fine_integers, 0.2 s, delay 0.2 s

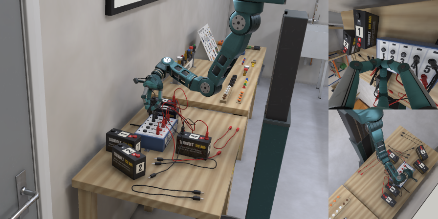R 469 26 175, -2 48 -87, -46 -78 -42, 4, tips 0 -14 151, 3 2 150, -12 7 150. Base. Camera -56 1632 888, 25 -89 -39, -95 -30 6
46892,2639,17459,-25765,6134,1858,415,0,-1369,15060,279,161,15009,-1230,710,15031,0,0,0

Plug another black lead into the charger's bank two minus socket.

47227,2567,12986,-25440,8460,6997,0,-100,-170,14365,74,58,14909,-130,-690,14131,-12,0,1
